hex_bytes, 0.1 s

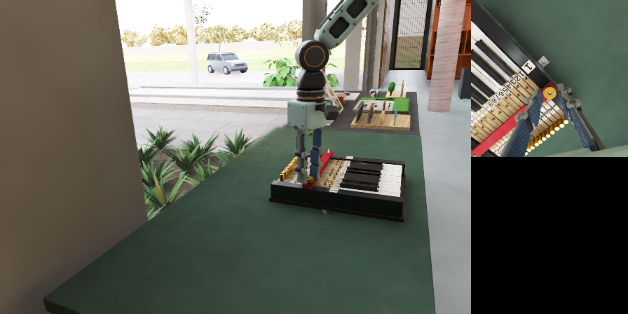R 165 327 809, -1 100 0, -80 0 -60, 31. Base. Camera 405, -2 32 95, 100 5 0

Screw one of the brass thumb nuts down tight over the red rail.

800800800800800800FD1800800800
